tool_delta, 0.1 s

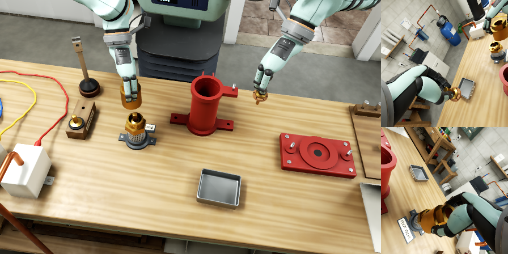R -112 614 558, 0 100 1, 23 1 -97, 44, tips 13 12 105, 17 69 106, 3 69 105. L 192 501 482, 0 100 0, 60 0 80, 6, tips 13 -29 104, 18 -49 105, 3 -47 105. Base. Camera 803, 5 81 59, 100 -7 0

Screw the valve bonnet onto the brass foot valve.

R500523497499500484485t502532490i499477495m501487497 L500500500500500500494t501494498i500505498m501502499 B500500500
